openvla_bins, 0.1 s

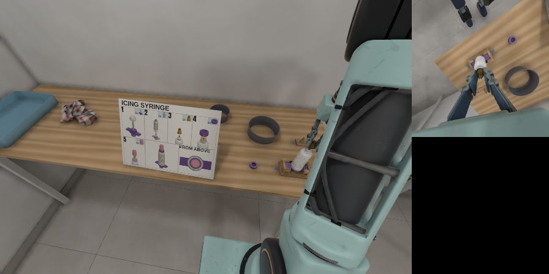R 393 20 639, 0 65 76, -91 -32 27, 19. Base. Camera 700, 0 -65 -76

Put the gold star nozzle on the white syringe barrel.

128 130 131 128 128 128 0 128 128 128
